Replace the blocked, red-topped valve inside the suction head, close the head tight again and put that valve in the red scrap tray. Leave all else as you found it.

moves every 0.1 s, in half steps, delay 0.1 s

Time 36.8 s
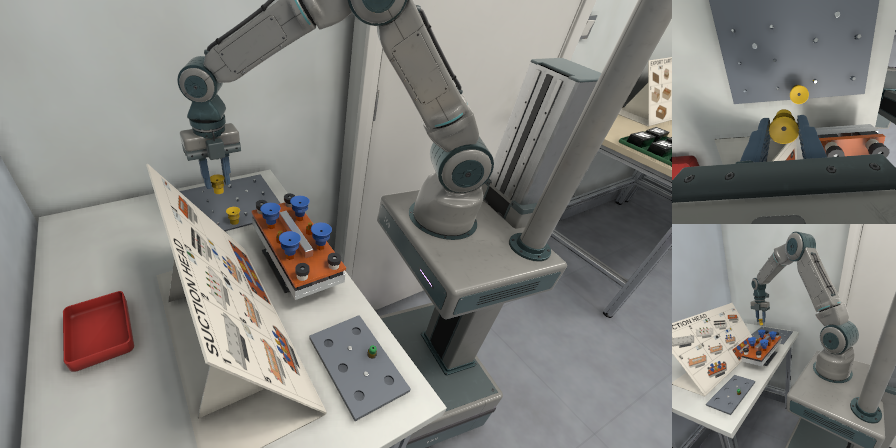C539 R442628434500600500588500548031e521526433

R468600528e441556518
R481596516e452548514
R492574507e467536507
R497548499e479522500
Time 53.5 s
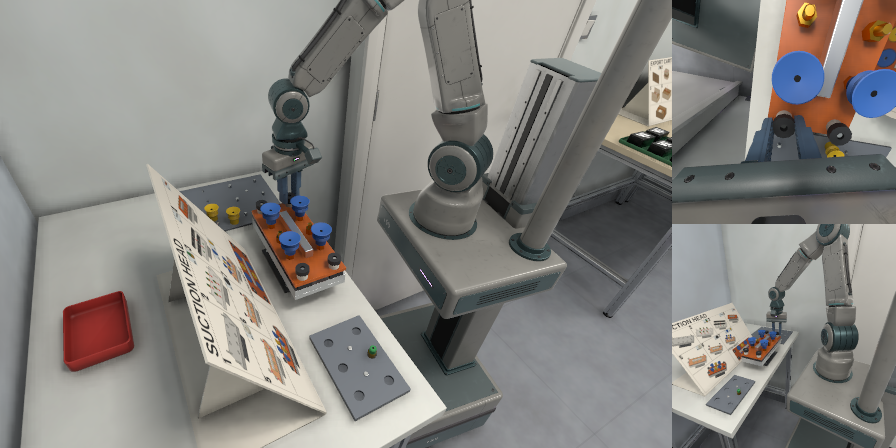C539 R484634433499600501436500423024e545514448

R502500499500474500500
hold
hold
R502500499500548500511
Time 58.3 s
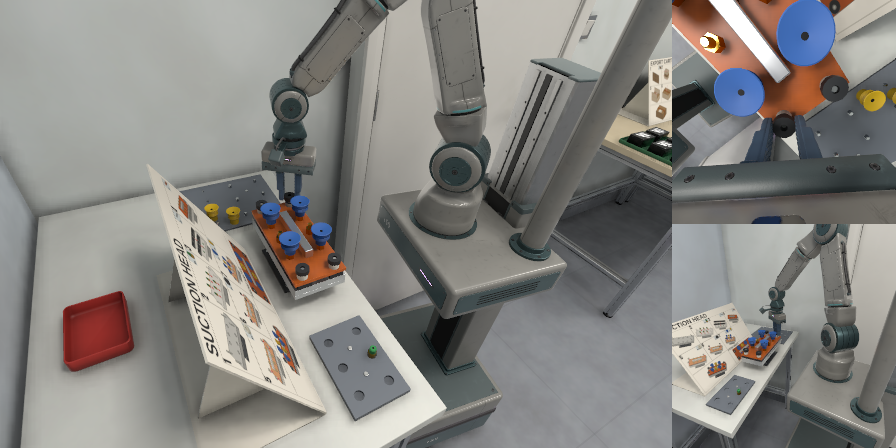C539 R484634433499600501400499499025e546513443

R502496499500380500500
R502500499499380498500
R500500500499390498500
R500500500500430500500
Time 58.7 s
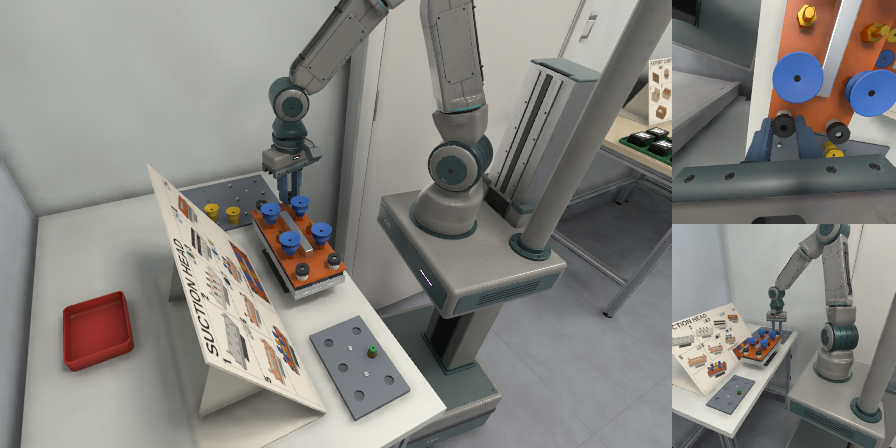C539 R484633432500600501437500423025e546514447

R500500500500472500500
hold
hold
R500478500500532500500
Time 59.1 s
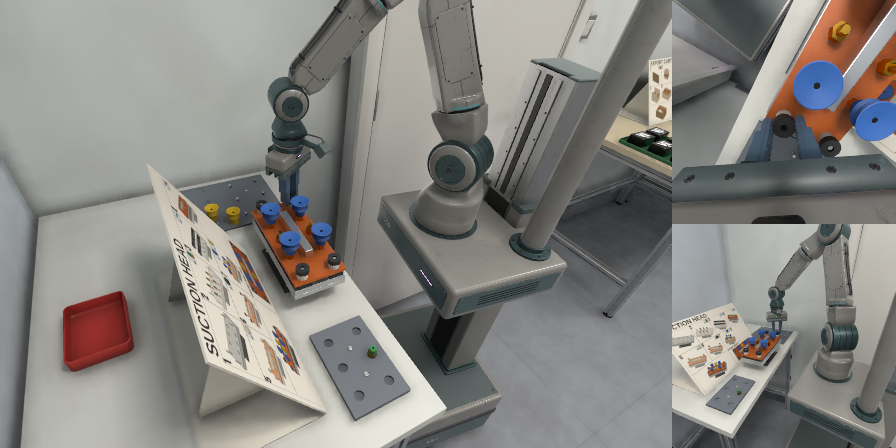C539 R484633432500600501455500411025e546514449

R495460503500564500500
R470464513500586500500
R442484527500598500500e469514511
R415510538500604500500
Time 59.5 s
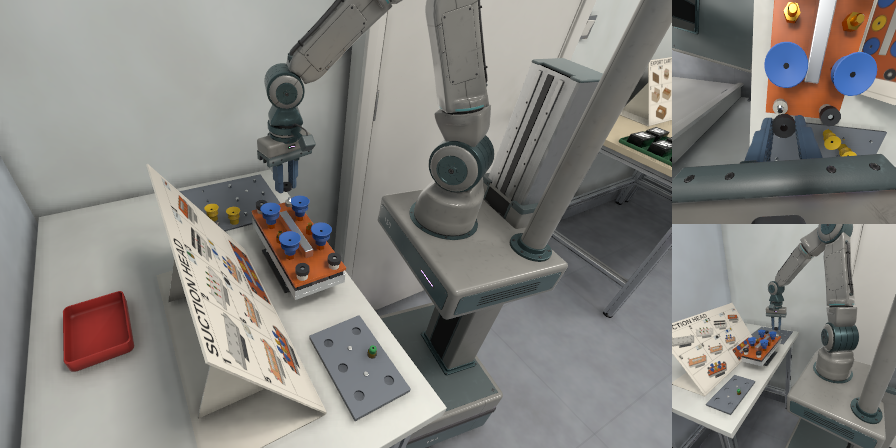C539 R480627434499600500419500442025e548513446

R405530544500606500500
R401544544502606499500
R403554545503606501500
R409564542501606502500
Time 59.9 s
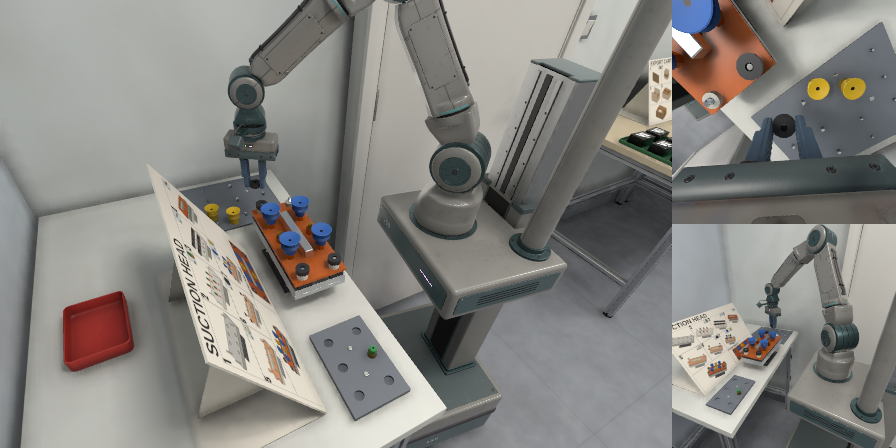C539 R460633443501600500401501515025e532521450

R417570537501606502500
R434576529501602502500
R454578520501594502500
R477564509501558502500
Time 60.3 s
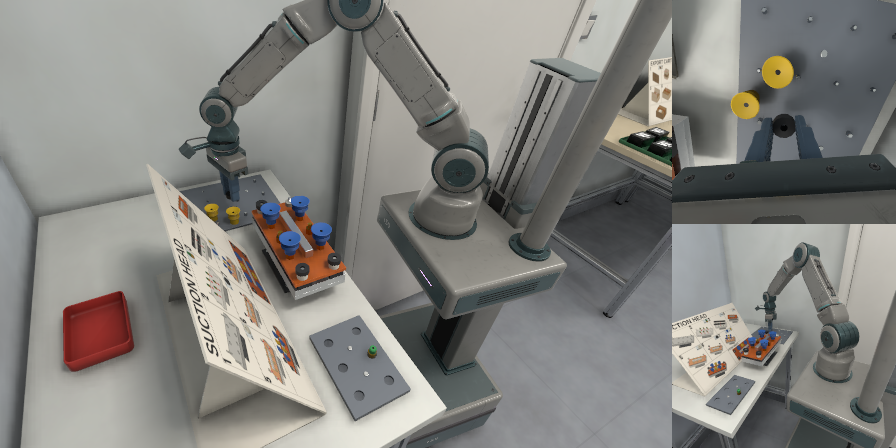C539 R445648450501600500439500579025e514533450

R493546504501522502500
R500522500
hold
hold
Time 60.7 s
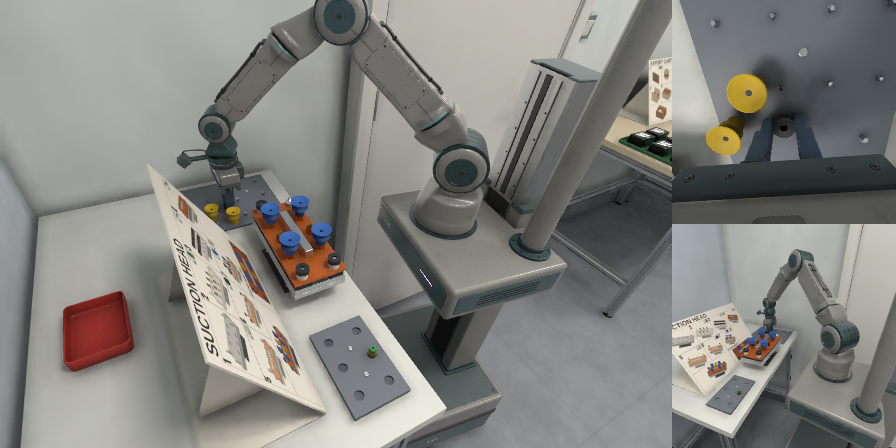C539 R443656451500600501454499589025e508539448

R500502500
R500502500500500500513
hold
R498496501
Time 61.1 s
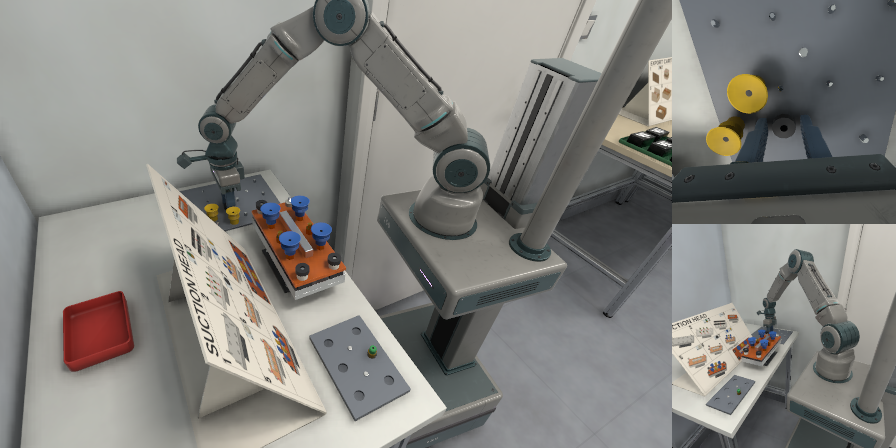C539 R443657451500600501454499589038e508539448

R498474501500502500500
R502452499500512500500
R509434492500544500500
R516426484500578500500
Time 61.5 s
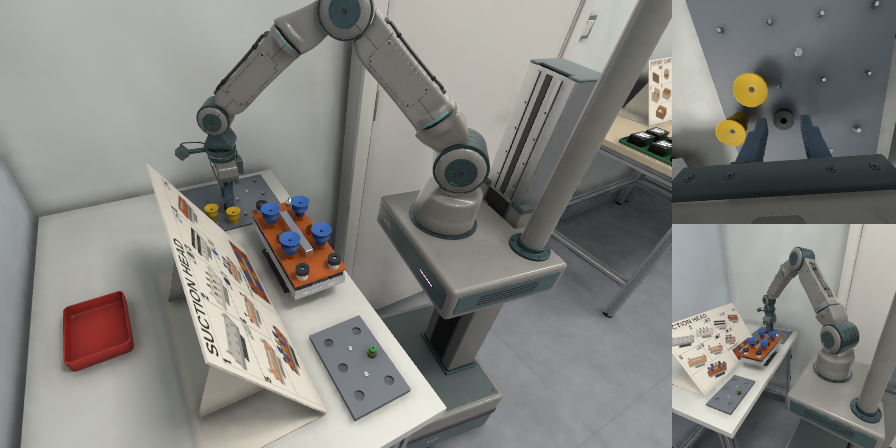C539 R443650451500600501460499592038e510537447

R525428472500598500500
R533434465500602500500
R541442460500602500500
R546448455500602500500
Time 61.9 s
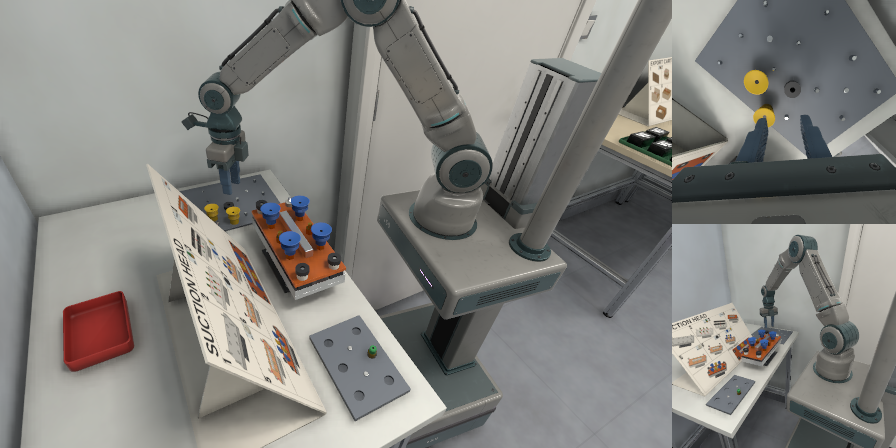C539 R449635445499600501529500596038e519528438

R550456450499600498500
R551462449499600498500e553468467
R553470448500602500500e553470472
R555480447500602500500
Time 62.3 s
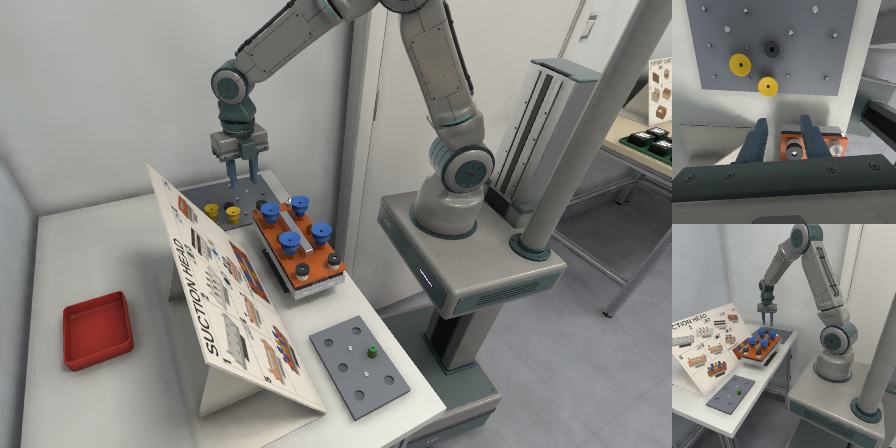C539 R458627435500600500580500560038e531520429

R549498449500602500500
R539510459500594500500
R522510478499560498500
hold
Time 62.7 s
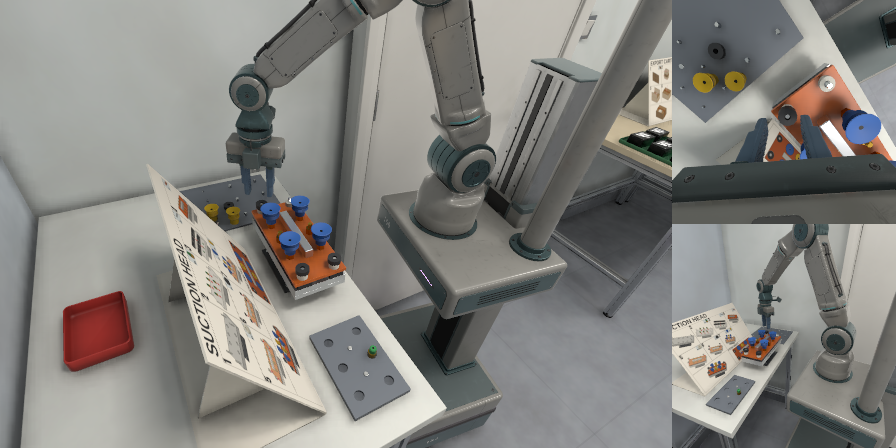C539 R469626424499600500599501486038e540516423

R500502500500504500500
hold
hold
R501508502500532500500
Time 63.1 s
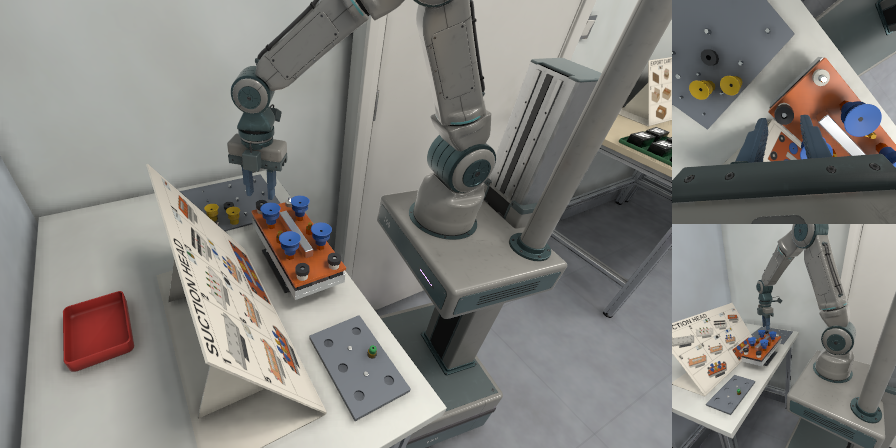C539 R469627424499600500598501481038e540516422

R501518502500566500500
R502522499500580500500
R499522498500580500500
R500524500500580500500
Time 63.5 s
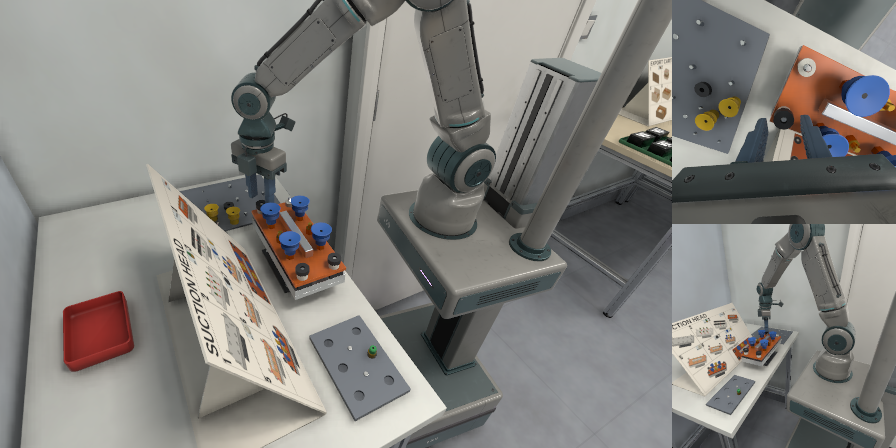C539 R469630424500600500580500440038e539517420

R500526500500576500500
R500518500500548500500
R500506500500518500462
hold
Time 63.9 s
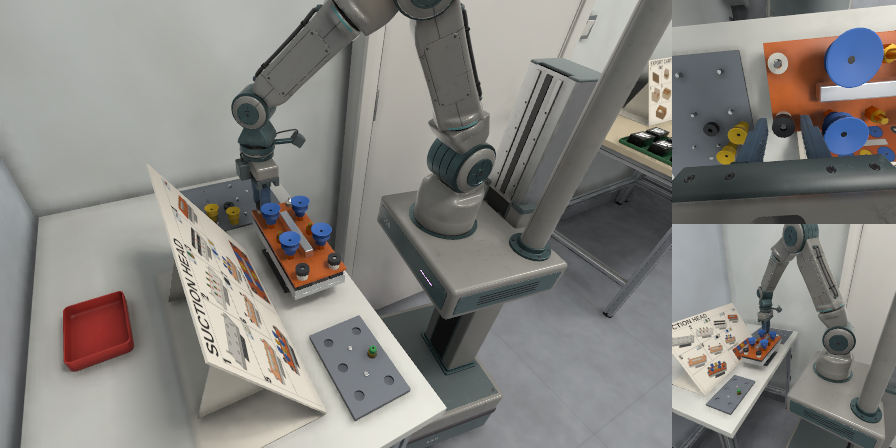C539 R469634424500600500547500412038e536519416

hold
hold
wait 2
R500500500500452500500
R500500500500402500500
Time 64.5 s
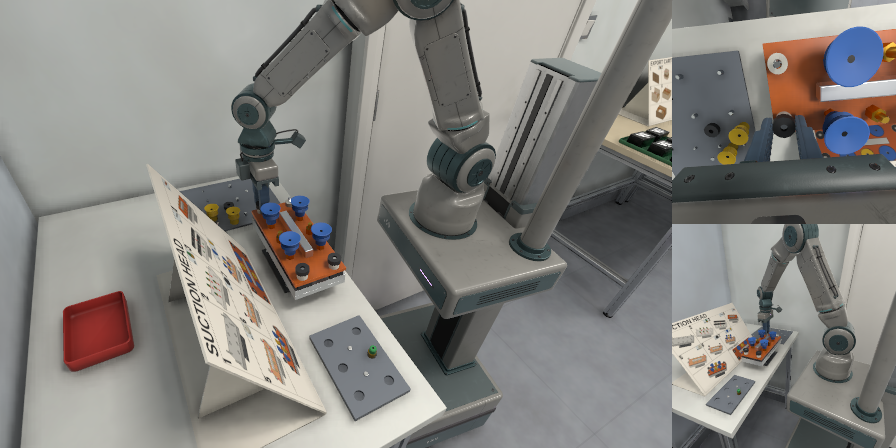C539 R469634424500600500550500413026e536519416

R500500500500380500500
R500500500500380500500
R500500500500380500500
R500500500500380500500
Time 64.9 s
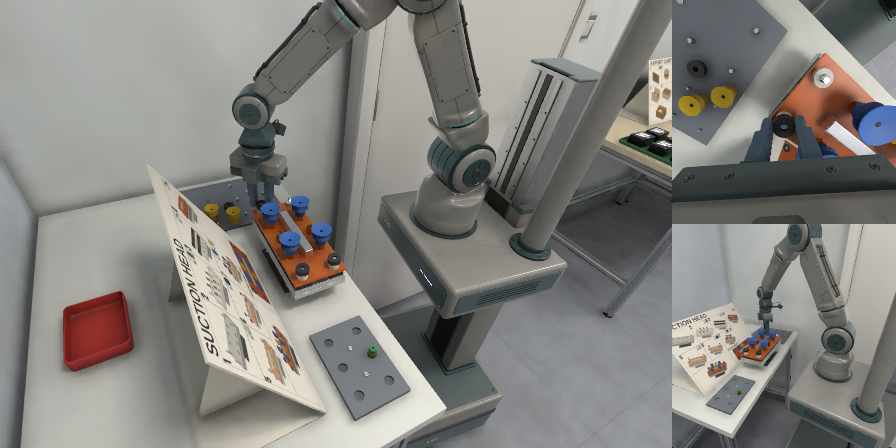C539 R469634424500600500598500480026e535518421

R500500500500380500500
R500500500500382500500
R500500500500382500500
R500500500499380498500
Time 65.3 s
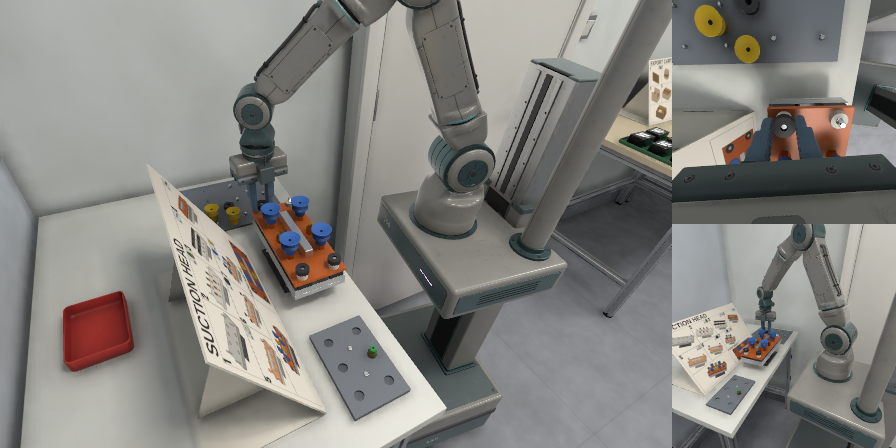C539 R469634424499600501578500562026e535518426

R500500500499380498500
R499500498500380500500
R499500498500380500500
R499500498500380500500
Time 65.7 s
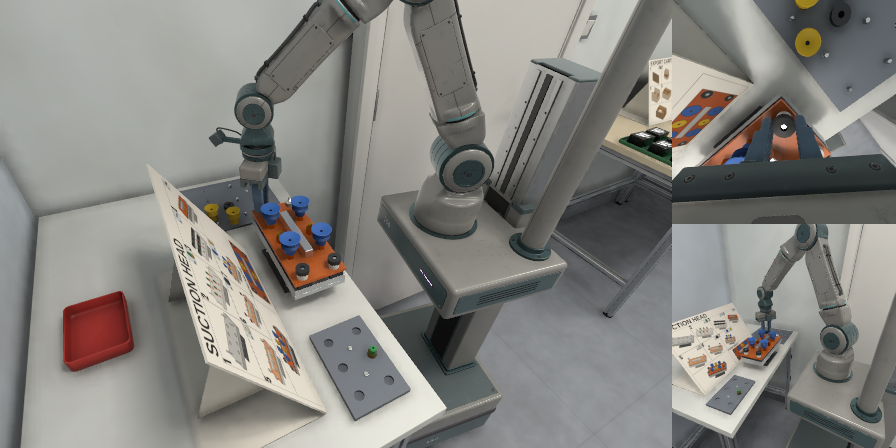C539 R469634424499600500502500600026e535517431

R499500498500380500500
R499500498500380500500
R499500498500382500500e498504532
R501500497500382500500
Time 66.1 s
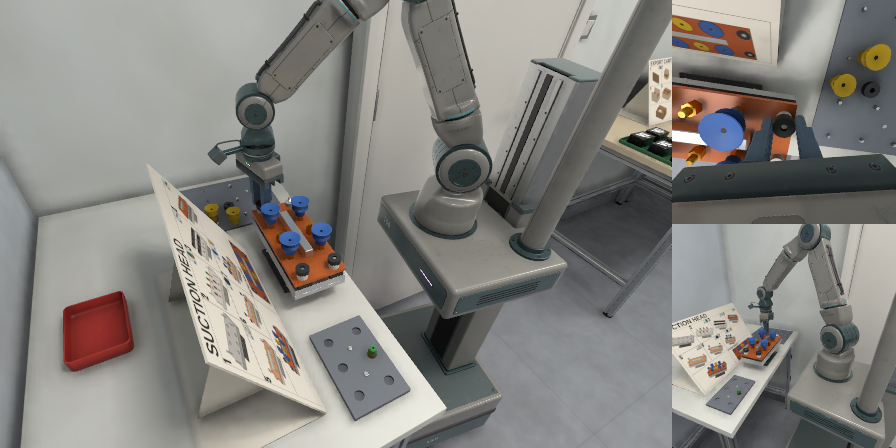C539 R469634424499600500425499566026e534518436

R501500497500380500500
R501500497500380500500
R501500497500380500500
R501500497500380500500
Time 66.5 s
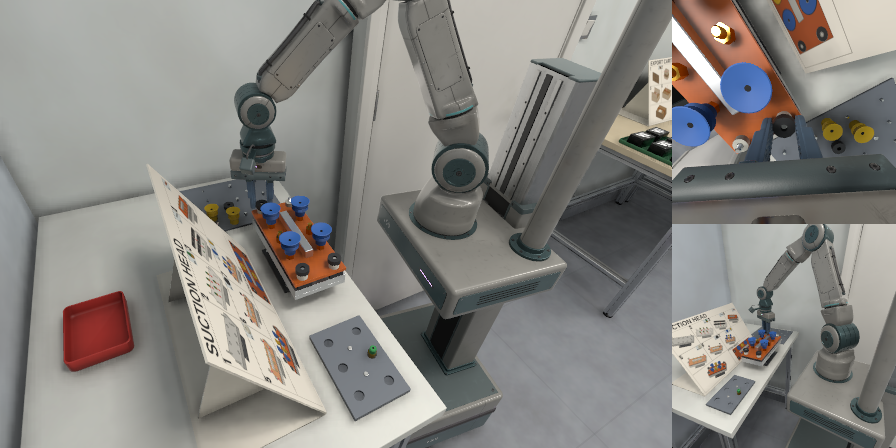C539 R469634424499600500401499485026e534519442

R502500499500380500500
R502500499500396500500
R500500500500478500500
R500500500500566500510
